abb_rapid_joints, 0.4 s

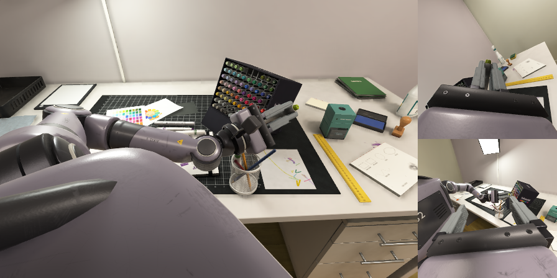R joints 54 21 -15 98 -65 81 -39, 421 -69 406, -17 98 -7, 98 17 8, 94. L joints 9 72 -32 128 -54 -42 -114, 493 306 253, 97 -15 21, 5 -69 -72, 15. Torso joints 317. Camera 108 70 503, 45 64 -62, 81 -58 0
T_ROB_R: MoveAbsJ [54.3,20.9,-15.3,98.4,-64.7,81.5,-39.3], vmax, fine, tool0;
T_ROB_R: g_MoveTo 94.0;
T_ROB_L: MoveAbsJ [8.9,71.8,-32.5,128.3,-54.2,-41.7,-114.1], vmax, fine, tool0;
T_ROB_L: g_MoveTo 15.2;
Set_torso [316.9];

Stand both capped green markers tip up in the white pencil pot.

T_ROB_L: MoveAbsJ [9.0,54.8,-34.8,128.1,-63.9,-58.1,-120.6], vmax, fine, tool0;
T_ROB_L: g_MoveTo 0.2;
